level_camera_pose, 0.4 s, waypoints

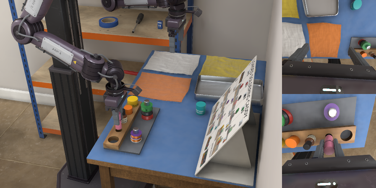R -125 893 1229, 0 100 0, -29 0 -96, 24. L 119 731 1529, 0 100 0, -37 0 -93, 110. Base. Camera 1755, -2 54 84, 100 4 0
R469723557500600500471500404024 L530683632500600500463500407110 B500500500

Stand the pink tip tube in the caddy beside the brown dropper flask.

R469725557500600500472500404022
